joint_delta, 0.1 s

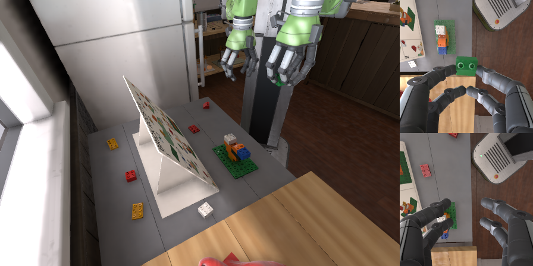R joints -22 -34 61 87 118 150 1, 367 -82 245, 0 0 -100, -76 65 0, 46, tips 18 -31 147, 18 31 147, -18 31 147, -18 -30 146. L joints -16 -1 58 61 105 165 79, 509 79 314, 0 0 -100, -75 67 0, 26, tips 18 20 147, 18 -22 147, -18 -7 142, -18 7 142. Torso joints 837. Base. Camera 1031 69 559, -67 -33 -66, -39 92 -5

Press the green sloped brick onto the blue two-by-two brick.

R500501499501500500500499t500500500i500501500m500499500r500500500 L500501498501502498502485t500489496i497517494m500501499r500498500 T496 B500500500
